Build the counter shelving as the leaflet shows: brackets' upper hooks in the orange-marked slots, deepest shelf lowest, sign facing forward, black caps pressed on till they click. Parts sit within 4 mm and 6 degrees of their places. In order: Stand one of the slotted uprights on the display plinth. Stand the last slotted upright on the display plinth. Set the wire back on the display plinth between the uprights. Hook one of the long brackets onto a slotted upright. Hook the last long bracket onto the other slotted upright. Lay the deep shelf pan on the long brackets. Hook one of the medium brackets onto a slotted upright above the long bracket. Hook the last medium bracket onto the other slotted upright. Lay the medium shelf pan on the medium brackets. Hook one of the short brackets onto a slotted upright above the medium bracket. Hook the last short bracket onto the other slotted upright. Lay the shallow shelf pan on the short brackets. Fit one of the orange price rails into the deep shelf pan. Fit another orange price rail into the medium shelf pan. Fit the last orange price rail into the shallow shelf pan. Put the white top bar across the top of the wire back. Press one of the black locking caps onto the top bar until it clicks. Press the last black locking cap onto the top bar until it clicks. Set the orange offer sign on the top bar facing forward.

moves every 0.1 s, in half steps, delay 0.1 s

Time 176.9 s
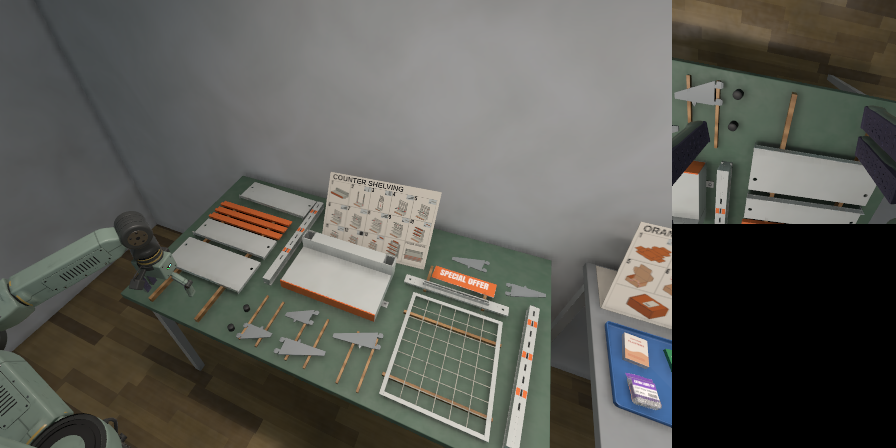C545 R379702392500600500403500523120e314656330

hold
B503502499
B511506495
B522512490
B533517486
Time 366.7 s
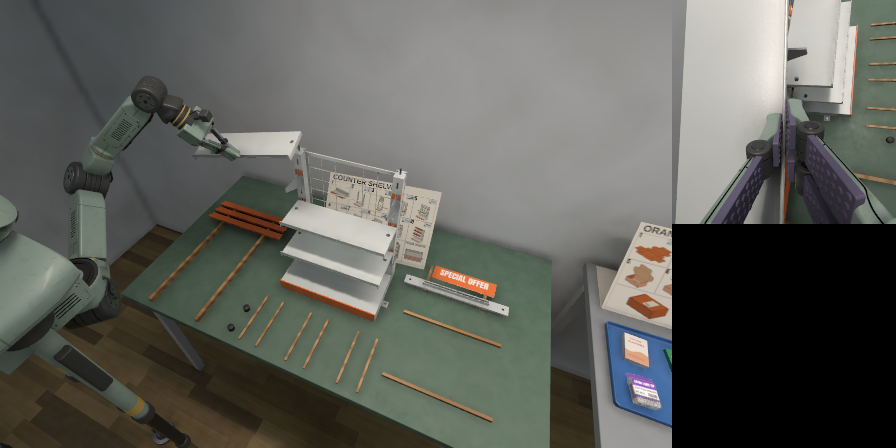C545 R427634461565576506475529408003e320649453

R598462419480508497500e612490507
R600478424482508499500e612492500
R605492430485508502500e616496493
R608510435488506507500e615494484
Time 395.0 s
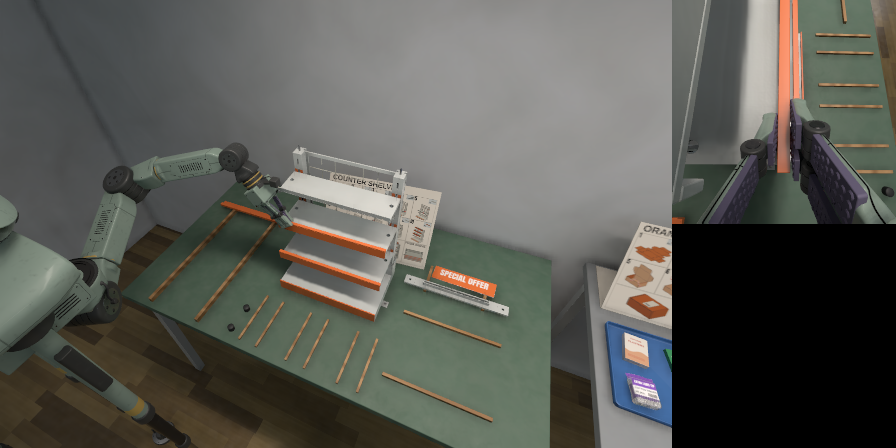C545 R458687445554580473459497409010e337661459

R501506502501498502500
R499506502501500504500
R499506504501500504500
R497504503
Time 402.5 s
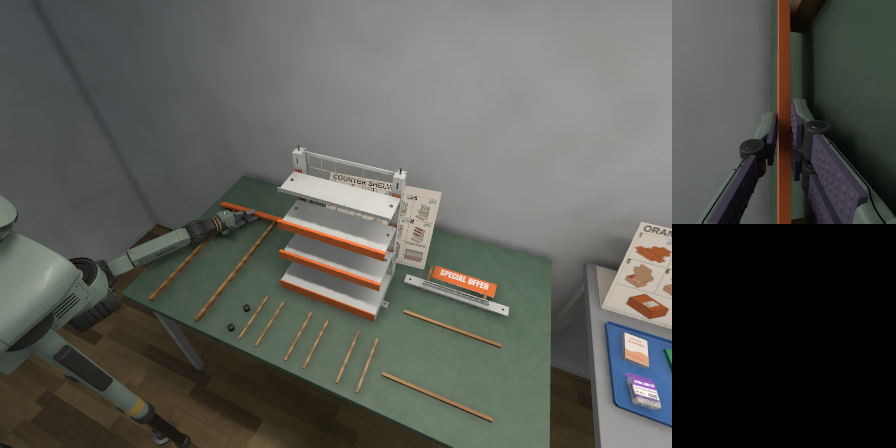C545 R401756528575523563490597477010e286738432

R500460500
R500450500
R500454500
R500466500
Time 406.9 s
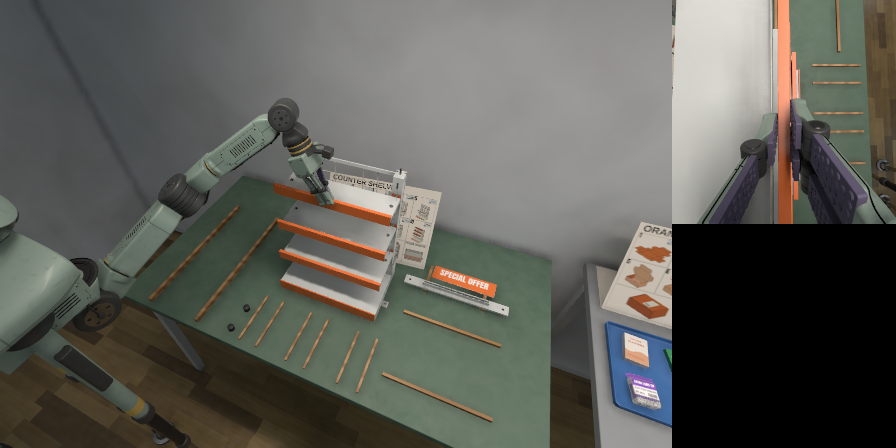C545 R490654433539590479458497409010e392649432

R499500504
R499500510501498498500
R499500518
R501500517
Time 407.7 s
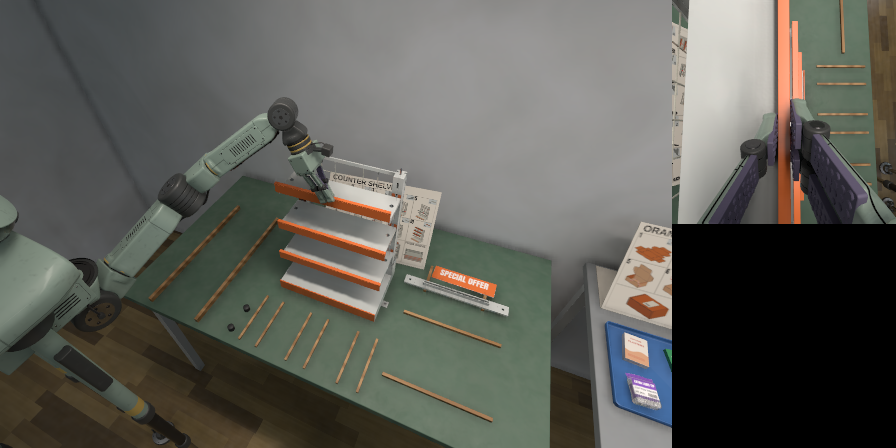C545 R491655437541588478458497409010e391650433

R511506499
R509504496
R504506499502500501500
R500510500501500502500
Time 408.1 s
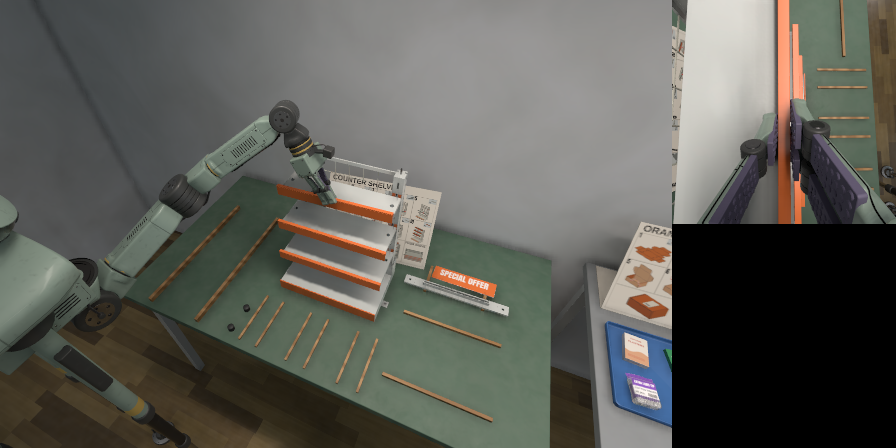C545 R492656436542588478458497409010e392651433

R499514502501500504500
R499512502
R499508504501498502500
hold
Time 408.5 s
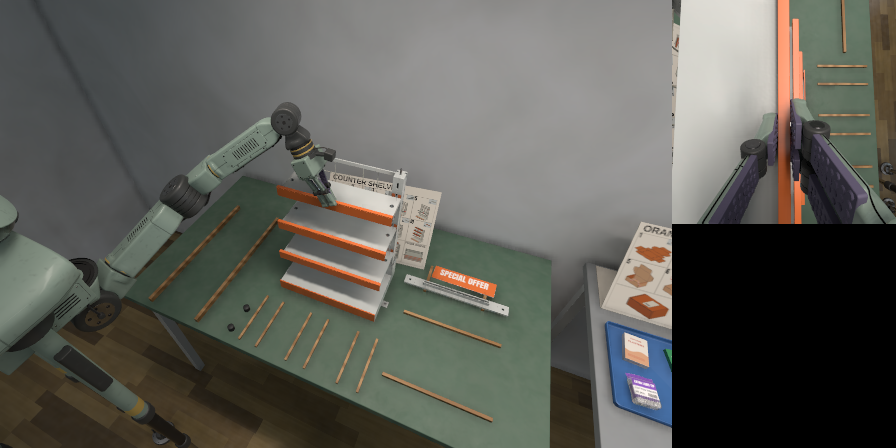C545 R492658436540589479458497409010e392651433

hold
R498506506
R498506506501500502510
R498506506501500502508
hold
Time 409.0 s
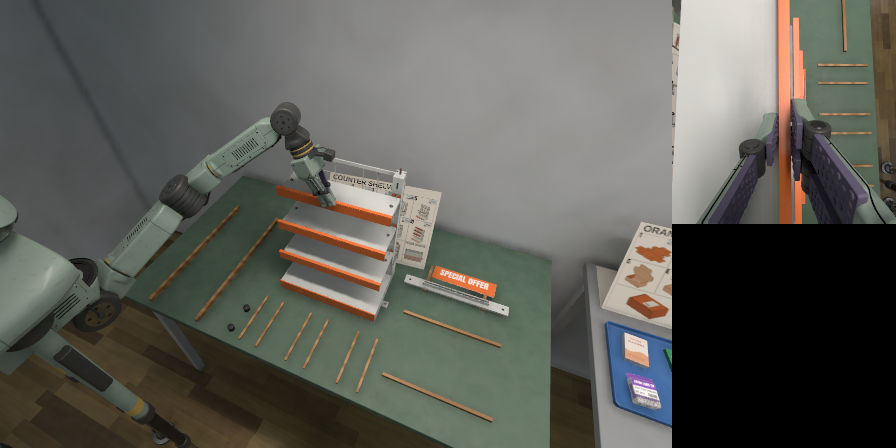C545 R492658436540589479458497409016e392651433

hold
R499502504
R493490504
R487476509
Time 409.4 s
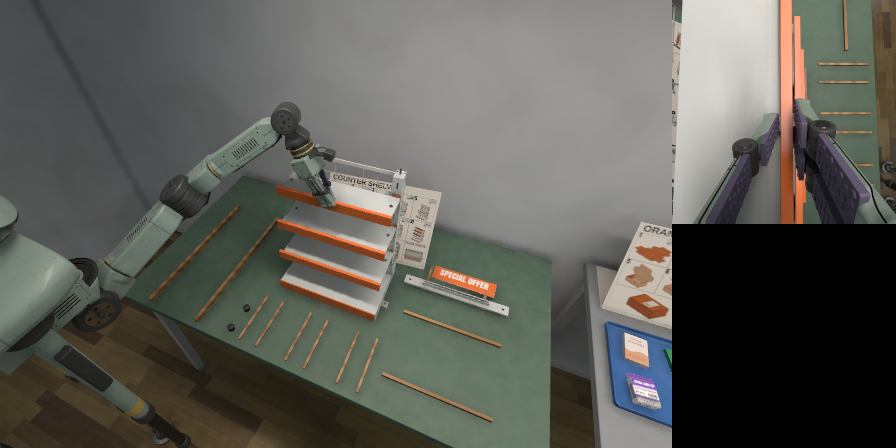C545 R491658437539590479458497409017e392651433

R485468508
R486470504
R493484502
hold
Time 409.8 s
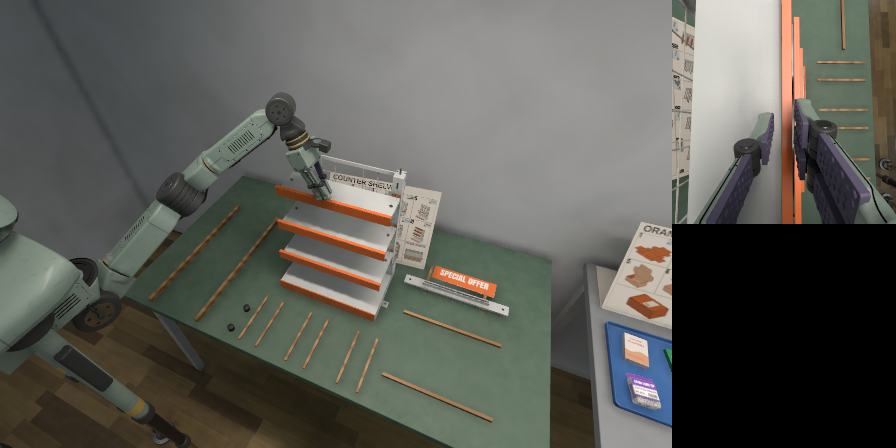C545 R488652438539590479458497409018e392647431

hold
hold
R481494507500500500534
R462488516
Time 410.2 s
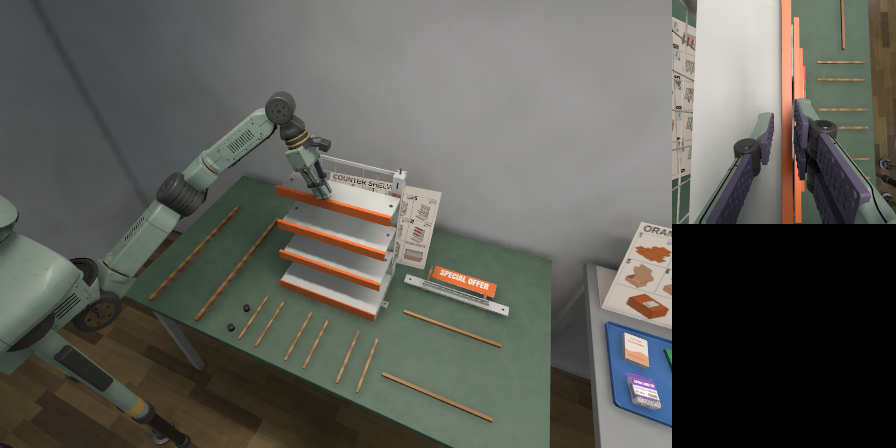C545 R488652438539590479458497409018e391647432

R440480529
R428476534
R426476535
R433478531
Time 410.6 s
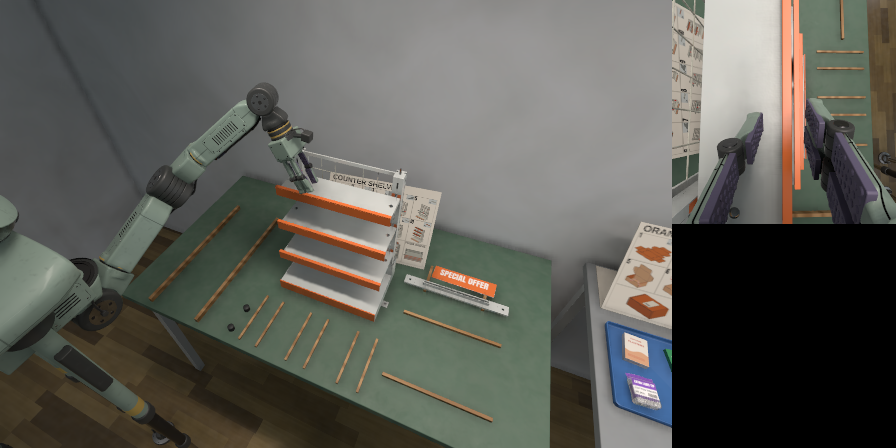C545 R474647445540589480459498409046e379647440

R448484523
R467490516
R483496508
hold
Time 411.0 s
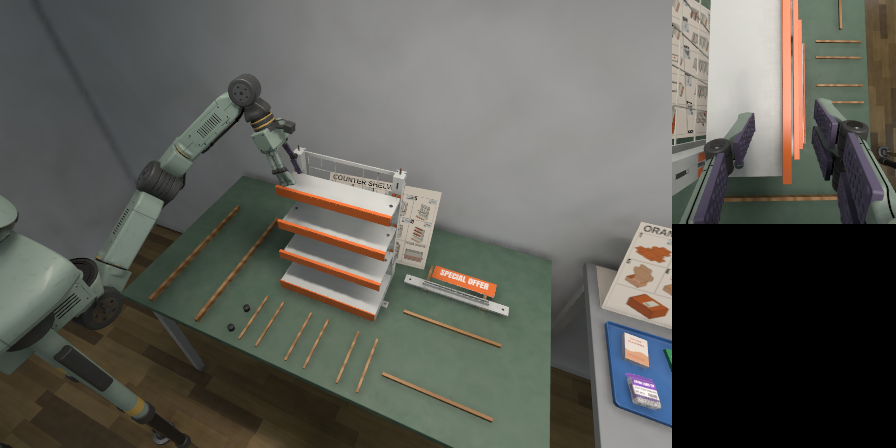C545 R466645449540589479458497409052e373646444

hold
hold
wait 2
B500499500
B500497500
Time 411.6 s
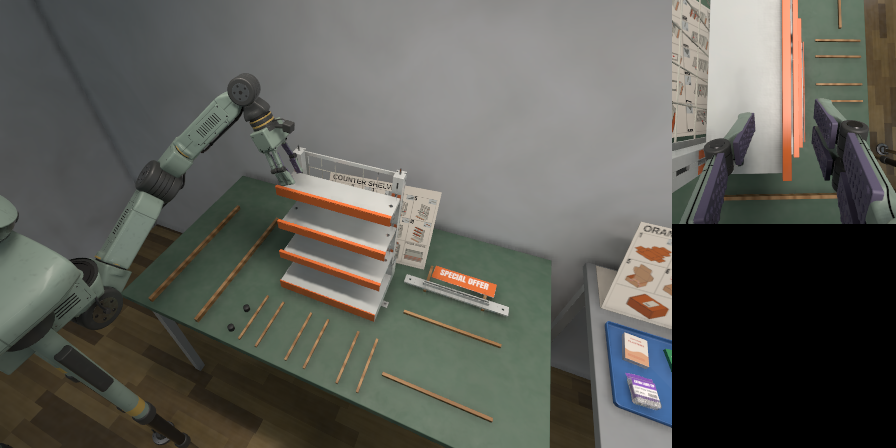C545 R466645449539590479458497409052e373646444

B500495500
B500493500
B500492500
B500490500
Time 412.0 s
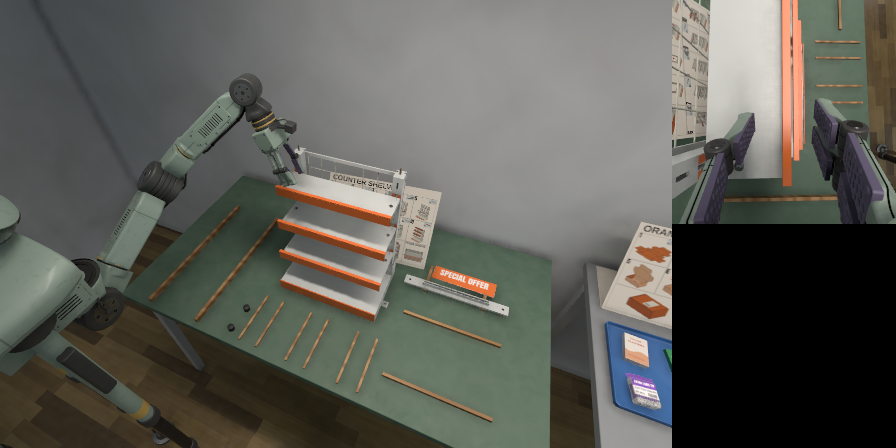C545 R468645448539590479458497409052e376646442

B500488500
B500485500
B500483500
B500482500
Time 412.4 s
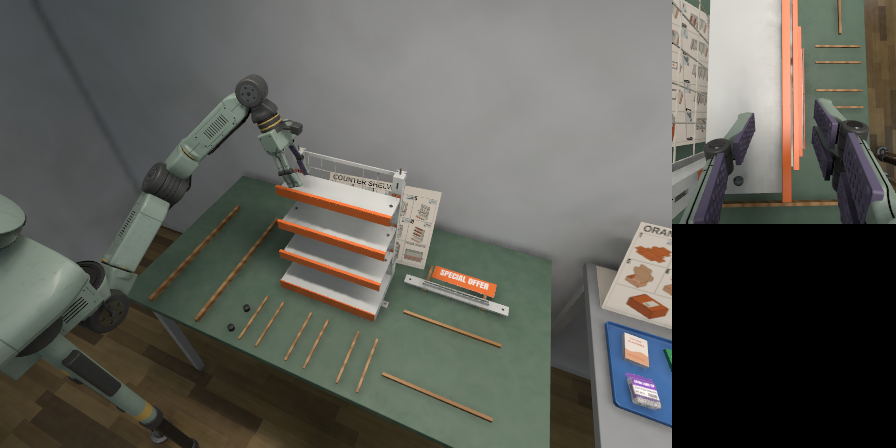C545 R473645446539590479458497409052e381646440

B500480500
B500479500
B500477500
B500475500
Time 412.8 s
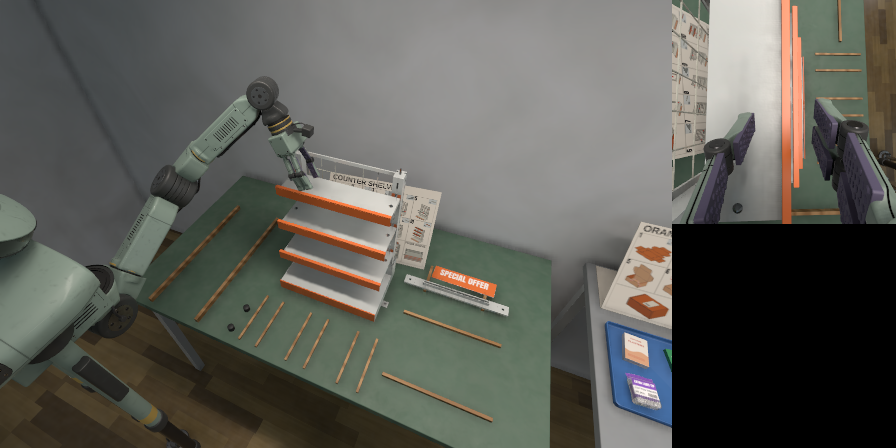C545 R481645442539590479458497409052e389646436

B500473500
B501471500
B501470500
B500469500
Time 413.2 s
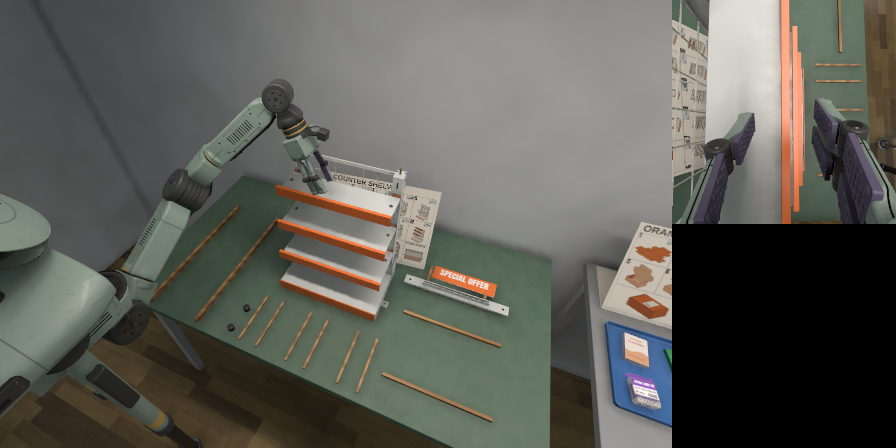C545 R491644437539590479458497409052e400646431

B500468500
B500466500
B500463500
B500462499
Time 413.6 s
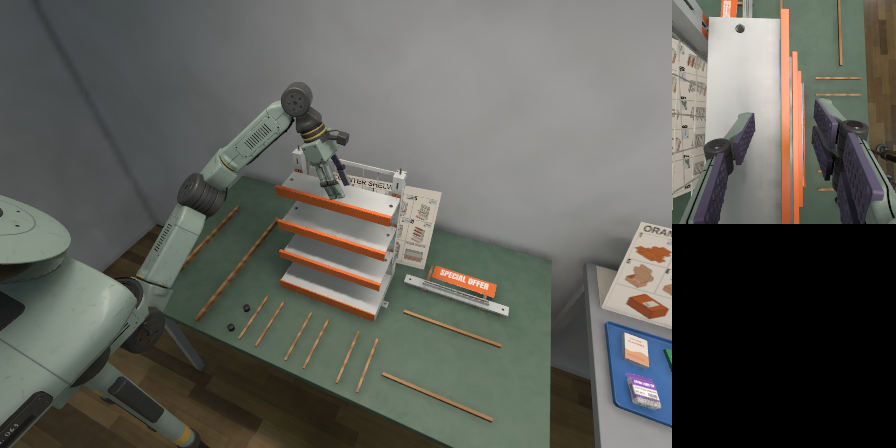C545 R504645432539590479458497409052e413646425

B500461499
B500461500
B500460500
B500458500
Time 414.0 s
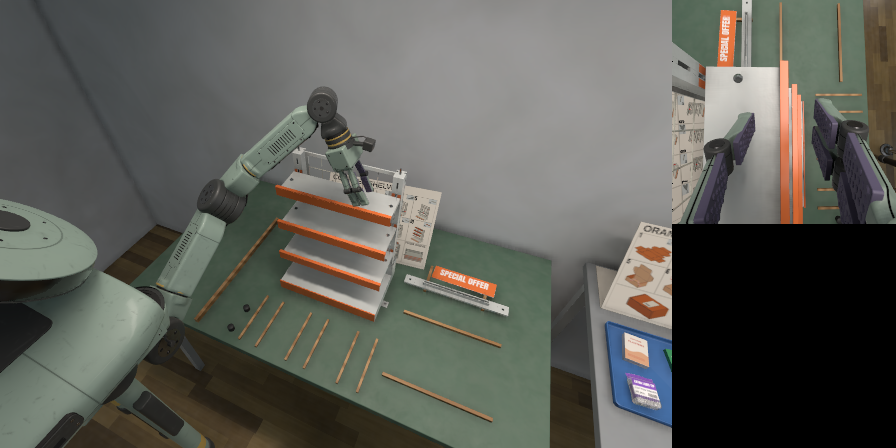C545 R518645424539590479458497409052e428646418

B501457500
B501456500
B500455500
B500454500
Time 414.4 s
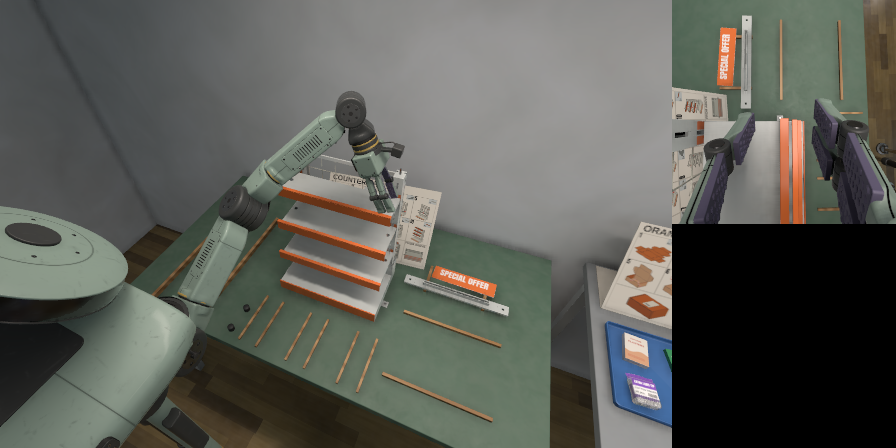C545 R535645417539590479458497409052e445646411

B500454500
B500454500
B500454500
B500453500
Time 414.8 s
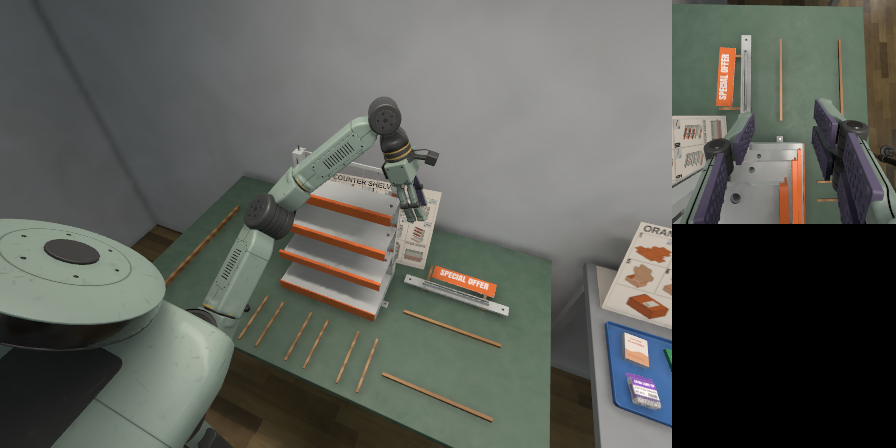C545 R553645409539590479458497409052e462646403

B501451500
B501452500
B500453499
R498498501 B500452500
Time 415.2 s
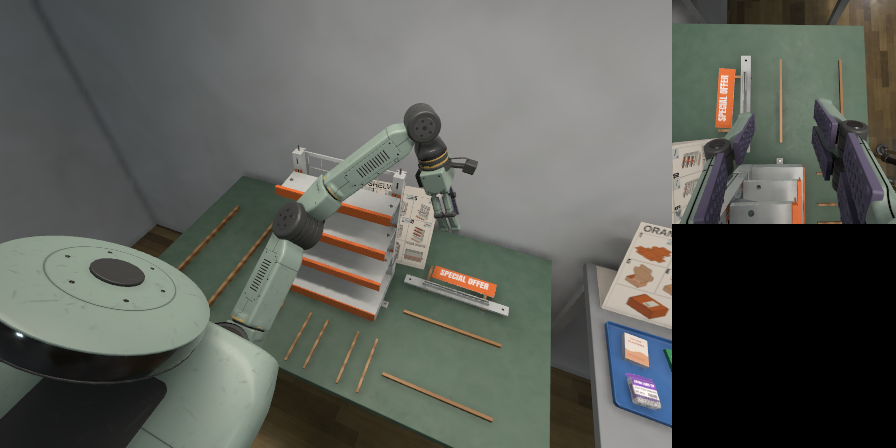C545 R571645401539590479458497409052e481646394

B500451500
B500451500
B500451500
B500451500
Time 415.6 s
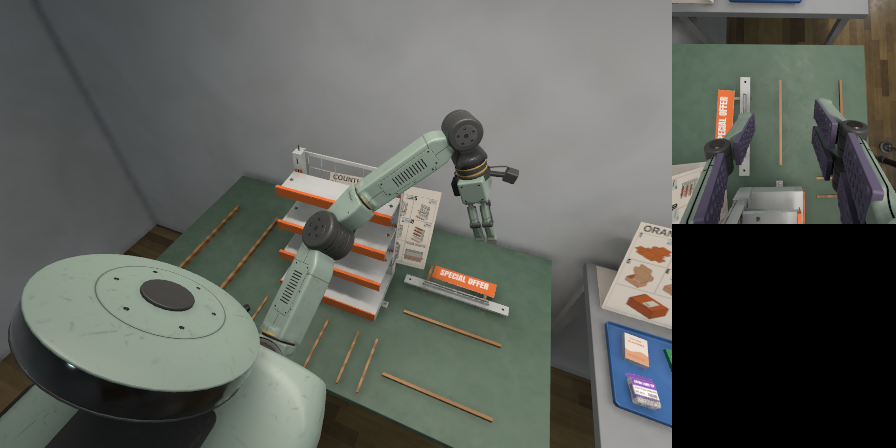C545 R590644392539590479458497409052e500646386

B500453500
B500453499
B501452500
B501452500
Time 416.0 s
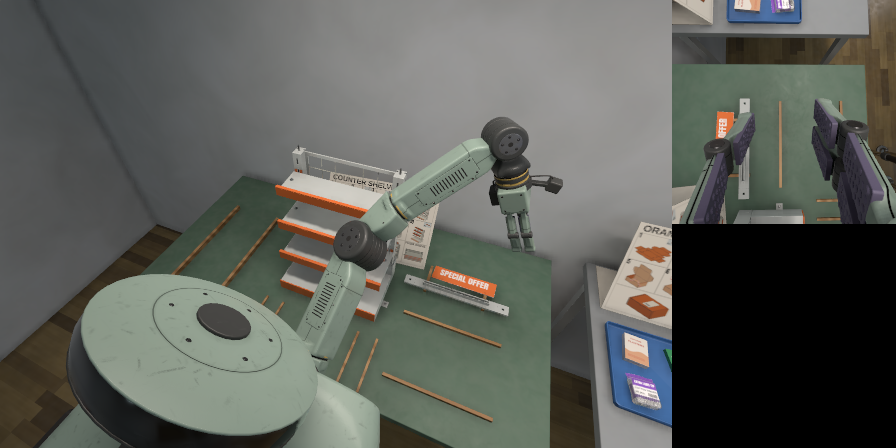C545 R608644383539590479458497409052e518646377

B500453500
B500454500
B500455500
B500456500
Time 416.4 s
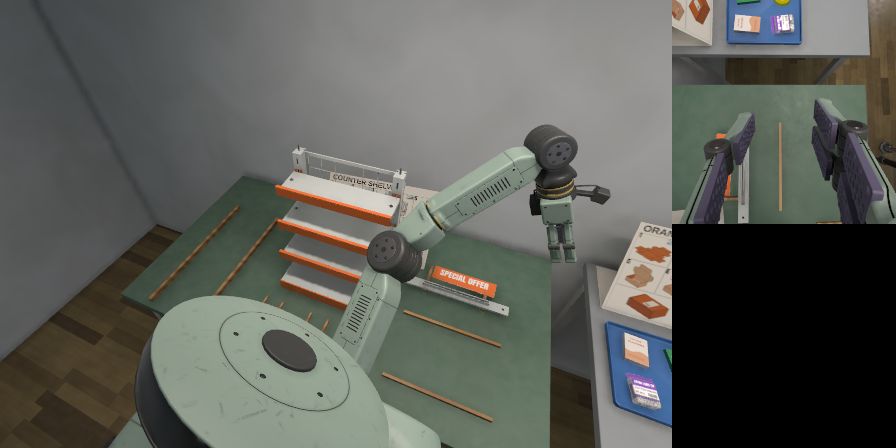C545 R626644375539590479458497409052e535646369

B500457500
B500458500
B500460499
B500461499
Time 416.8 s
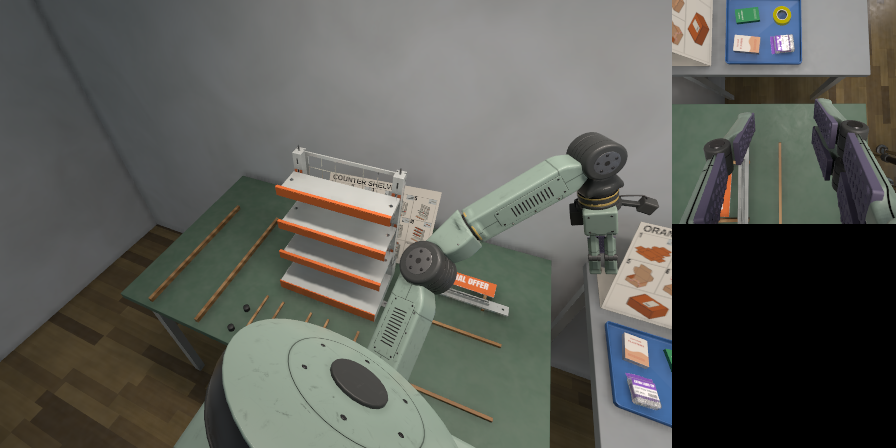C545 R642644367539590479458497409052e552646361

B501462500
B501462500
B500464500
B500465500
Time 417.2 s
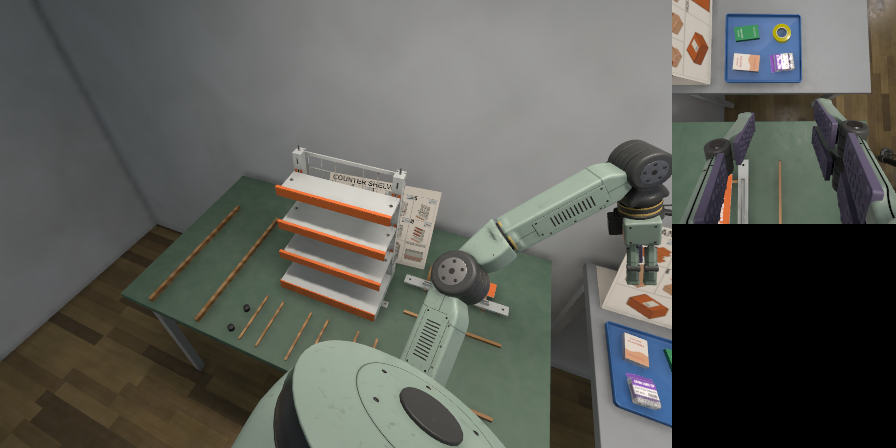C545 R657644361539590479458497409052e566646355

B500466500
B500468500
B500469500
B500471500
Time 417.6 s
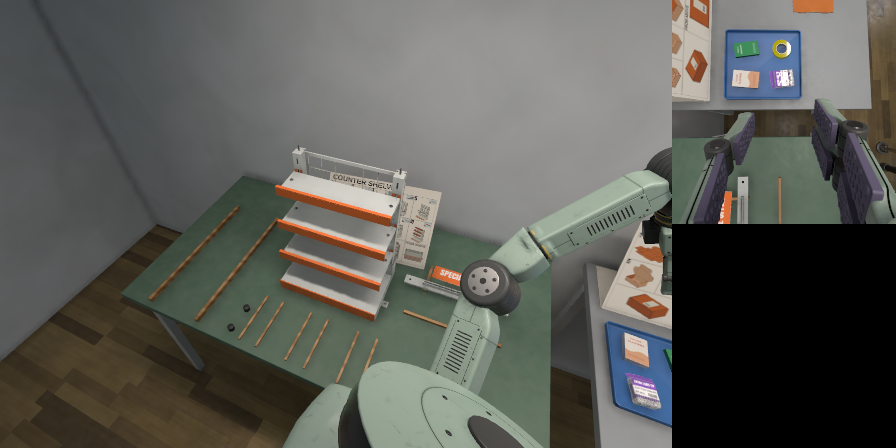C545 R670645355539590479458497409052e579646349

B500473500
B500474500
B500476500
B500477500
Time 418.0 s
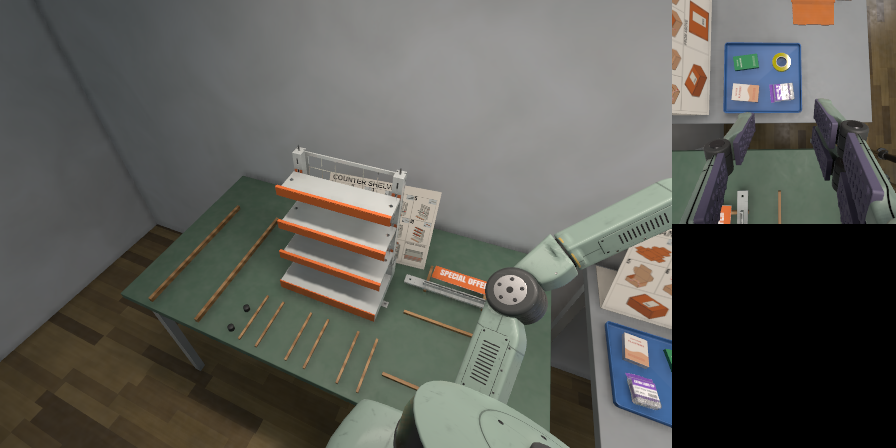C545 R680644350539590479458497409052e589646344

B500479500
B501481500
B501483500
B500485500
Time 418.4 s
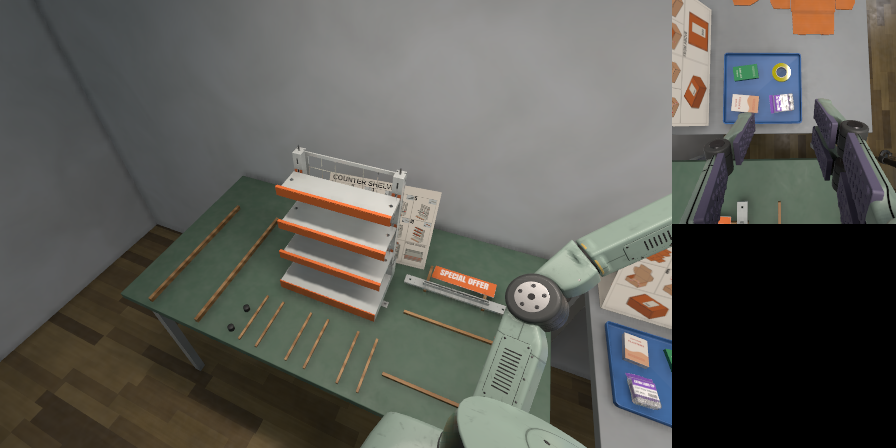C545 R688644346539590479458497409052e596646341

B500486500
B500488500
B500491500
B500493500
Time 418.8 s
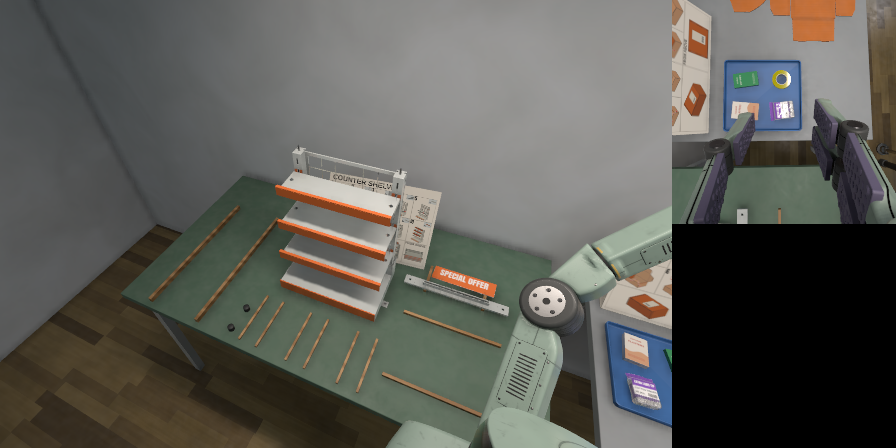C545 R693645344539590479458497409052e601646339

B500494500
hold
B500498500
hold
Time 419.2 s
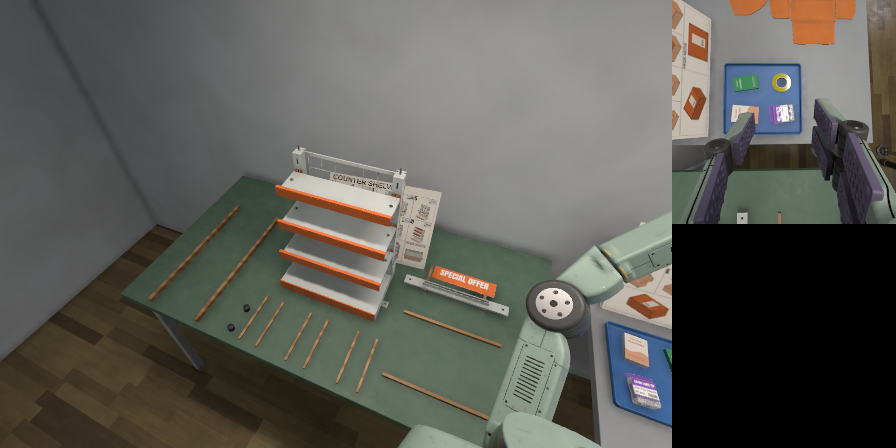C545 R695645343539590479458497409052e602646338

hold
hold
hold
R484514512
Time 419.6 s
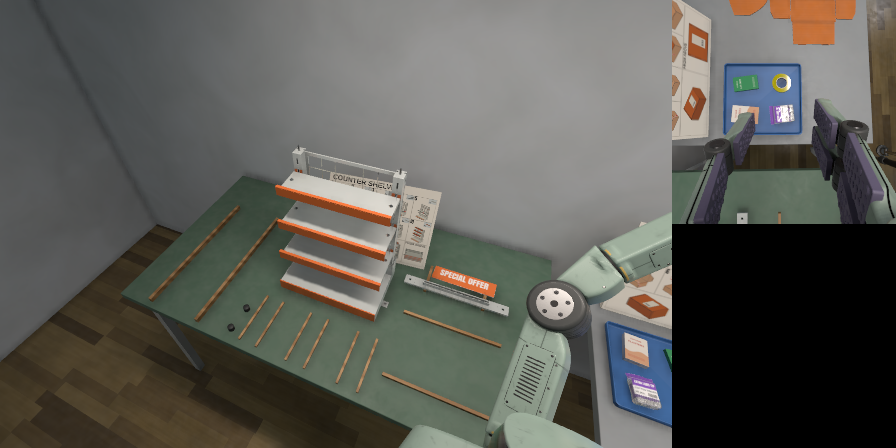C545 R695644343539590479458497409052e602646338

R468532524499500498500
R451550542
R439560554499500496500
R431568560497500495500
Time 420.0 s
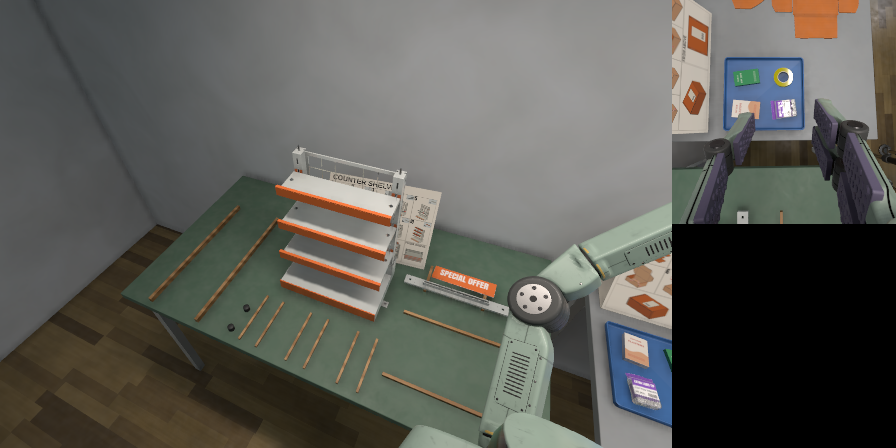C545 R687652349541589479458498409052e590654348

R424576564497500495500
R424576564497502495500
R422576563
R422576563497500497500
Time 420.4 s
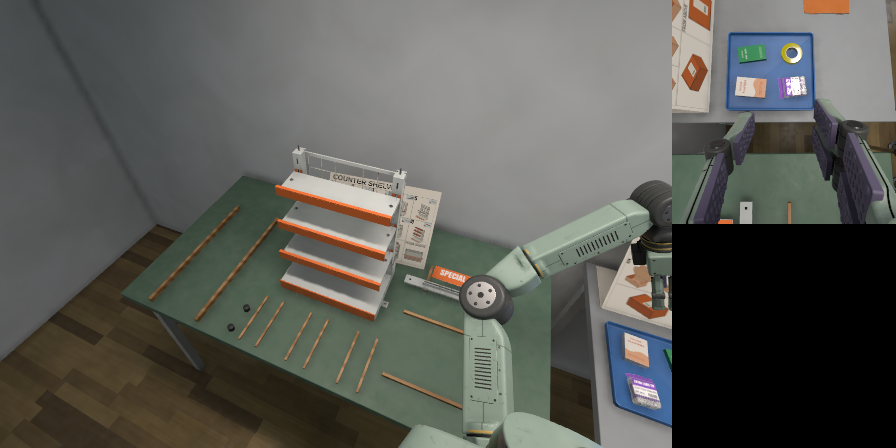C545 R672668362544587478458499409052e571668356

R424578564497500495500
R424578564497500495500
R424576562
R424576562499502498500
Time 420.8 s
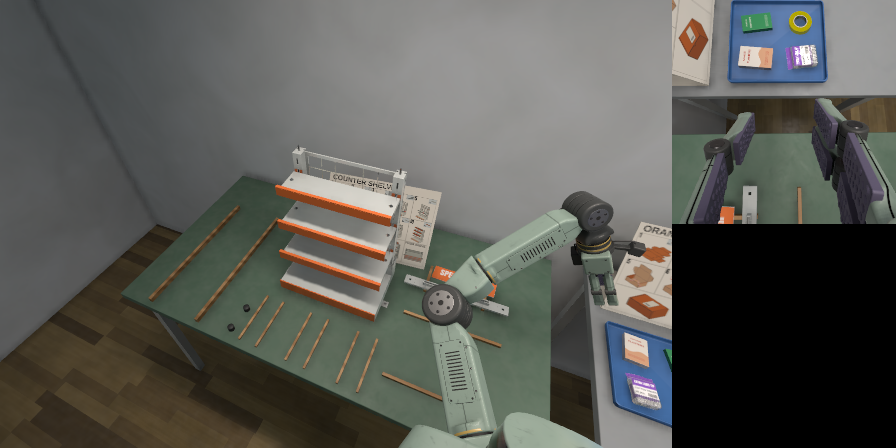C545 R656684376547585476458498409052e555682359

R424576562499502496500
R421578565497500495500
R424576564497500495500
R421578565
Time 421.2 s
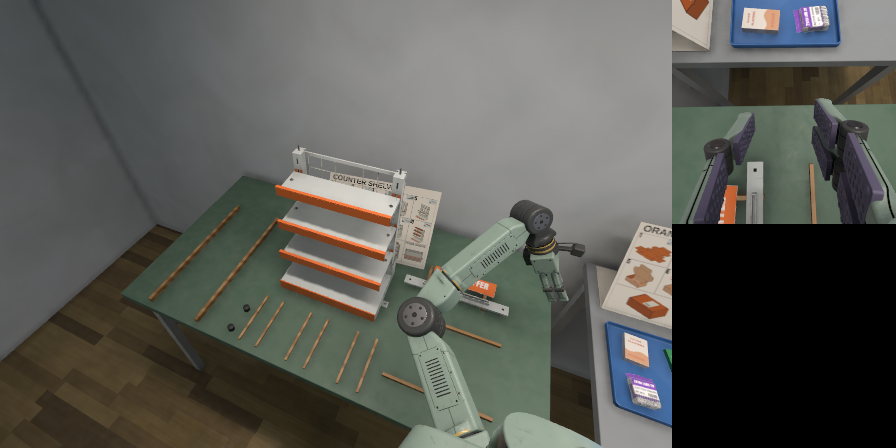C545 R640700389550583475457499410052e544694357

R424576562499500498500e466548486
R424576562499500496500e472544488
R426576562499500496500e477538487
R422576563499500496500
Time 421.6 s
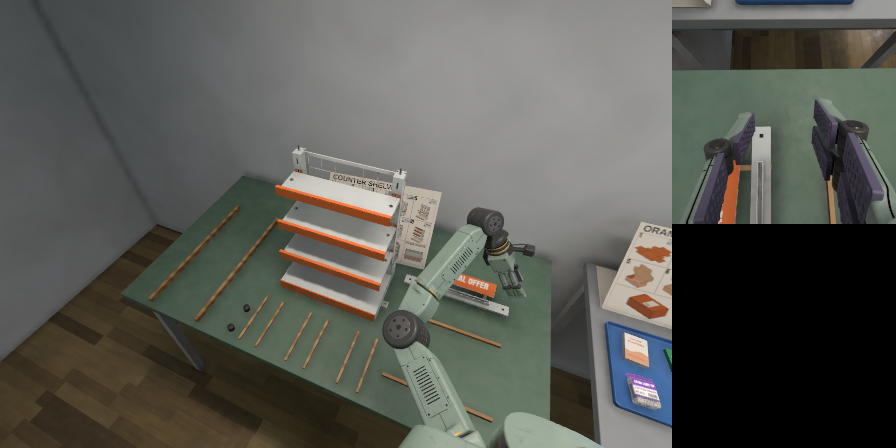C545 R624716402553581474457499410052e537703354

R424576564499500496500
R424576564499500496500
R427574559
R435564552501500498500
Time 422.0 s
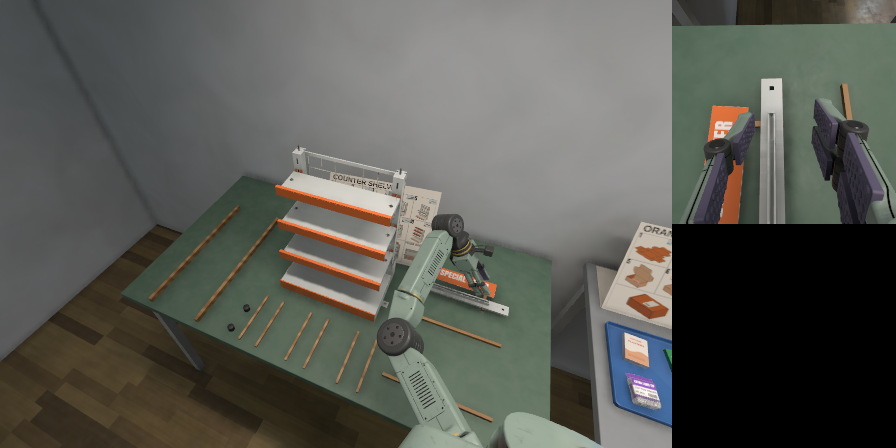C545 R608732415556578472456499410052e537707353

R448552546501498498500
R461540535501498498500
R470530525
R484516514
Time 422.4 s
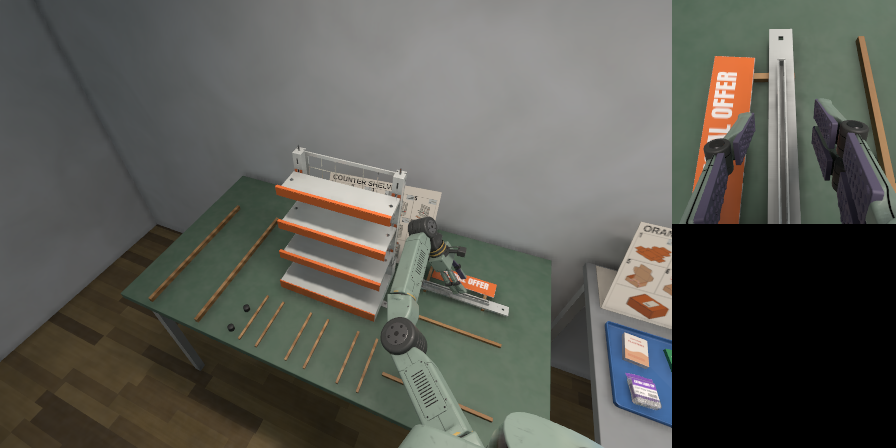C545 R597743424558577472457500410052e540707354

hold
hold
R500500500500500500500
hold
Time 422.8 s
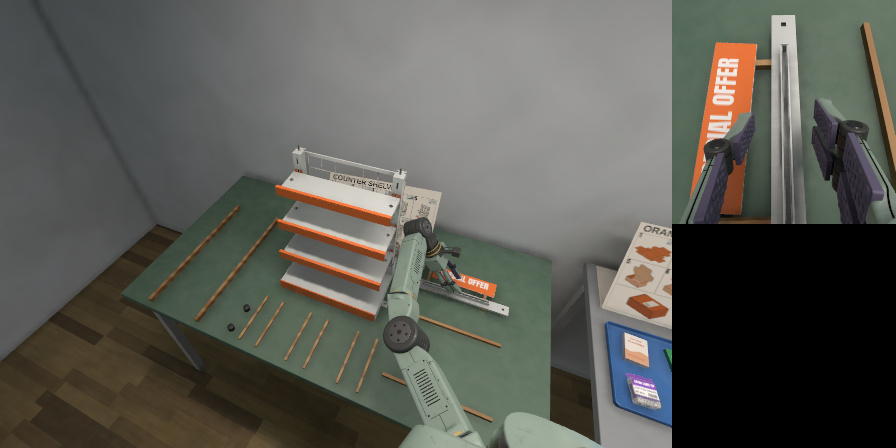C545 R596744425558577473457500410052e540706354

hold
R501520498500498500500
R501540496500496500500
R501550496
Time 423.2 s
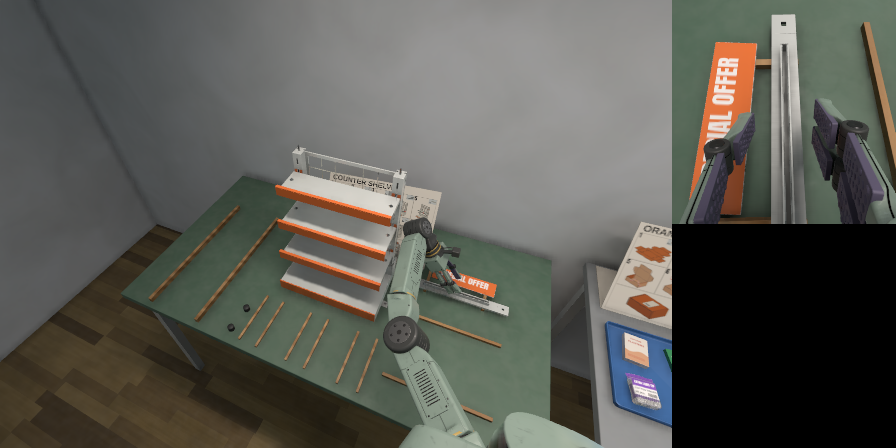C545 R596747425558577473458500409052e539709354

R501544498500498500500
R501536498
R499528498
R500516500
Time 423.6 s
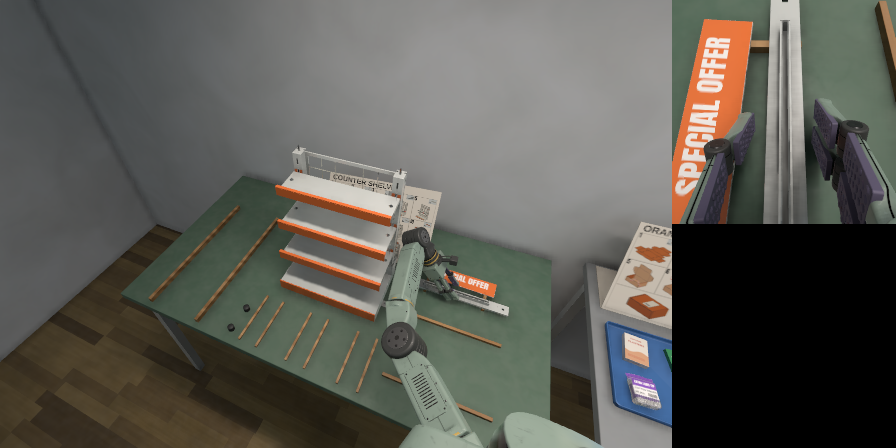C545 R596755424558577474459500409052e539713353

R499506502500500500471
hold
hold
hold
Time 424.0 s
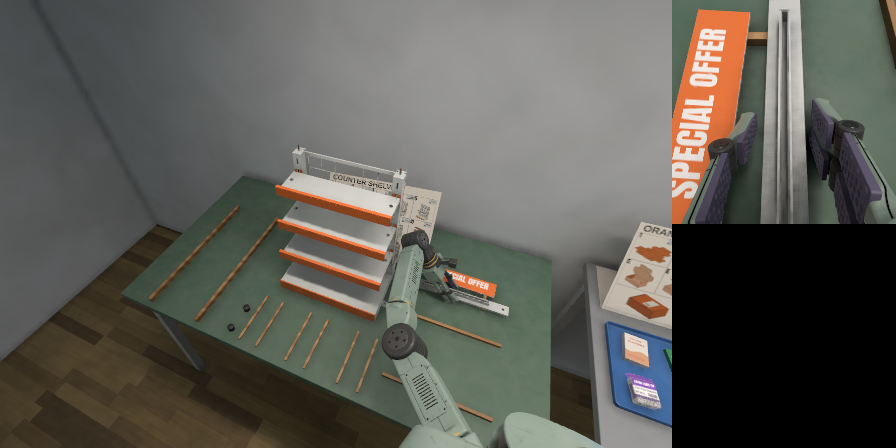C545 R596757424558577473459500409040e540713353

hold
hold
hold
hold
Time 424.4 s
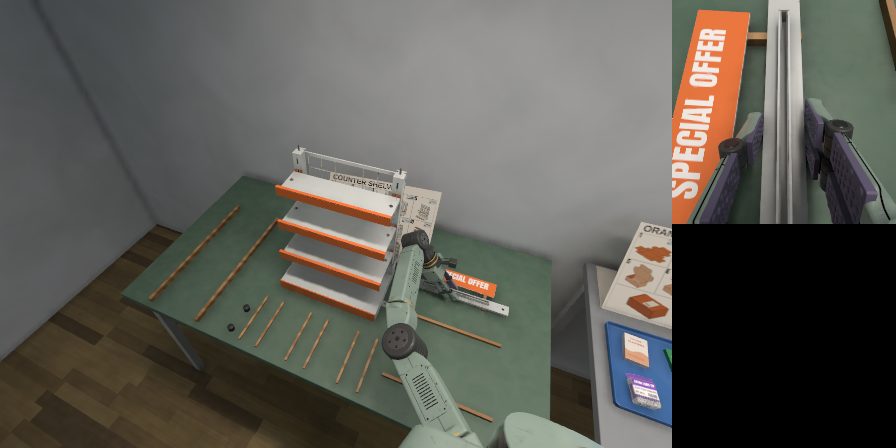C545 R596757424558577473459500409035e540713353

R500496500
R500482500
R500460500
R503432497
R509412490
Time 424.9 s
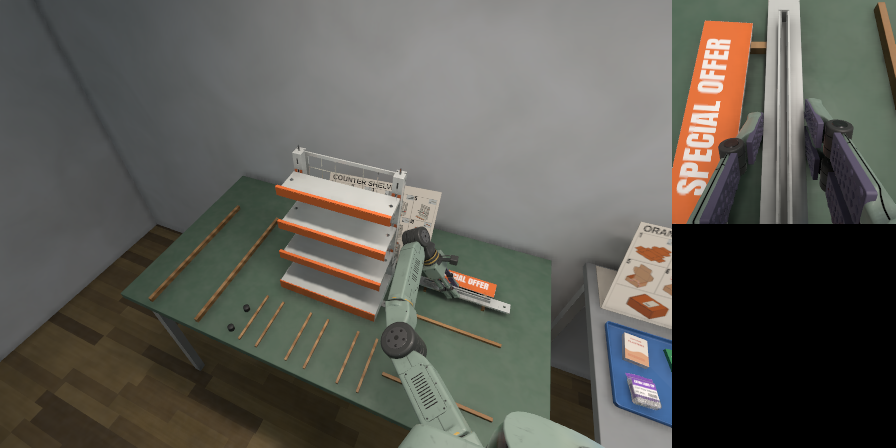C545 R596749424558577474459500409035e538710353

R524398475
R536390462
R542390456
R547386453
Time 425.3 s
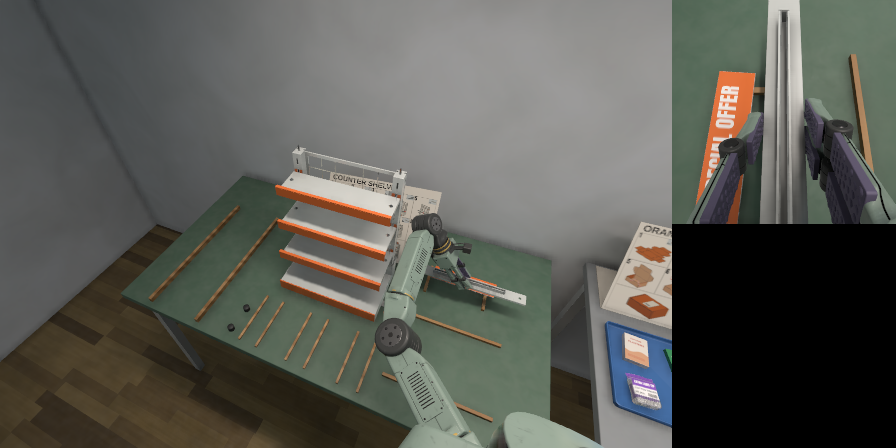C545 R603727418558577474459500409035e534704353

R547386453
R544388454
R544388454e501442504
R544390454e505438505
